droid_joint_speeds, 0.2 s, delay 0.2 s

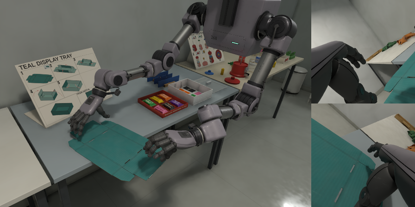R joints 49 -6 42 6 -55 -11, 727 -166 801, -1 7 -100, 97 23 0, 96, tips 15 -37 107, 29 132 105, 5 133 105, -19 133 102, -45 125 82. L joints 16 -1 90 42 -32 -41, 672 175 858, 66 -25 -71, -66 26 -71, 70, tips 15 -5 124, 24 -89 126, 5 -90 125, -15 -89 122, -37 -89 109. Torso joints 408. Base. Camera 1074 584 1378, -60 -63 -49, -75 66 6

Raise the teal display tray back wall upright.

[0.13, 0.01, -0.60, 0.07, 0.47, -0.07, 0.00, 0.000, 0.000, 0.000, 0.000, 0.000, 0.000, 0.000, 0.000, 0.000, 0.000, 0.000, 0.000, 0.000, 0.000, 0.000, 0.00, 0.00, 0.00, 0.00, 0.00, 0.00, 0.27, 0.000, 0.000, 0.000, 0.000, 0.000, 0.000, 0.000, 0.000, 0.000, 0.000, 0.000, 0.000, 0.000, 0.000, 0.000, 0.000, 0.000, 0.000, 0.00]
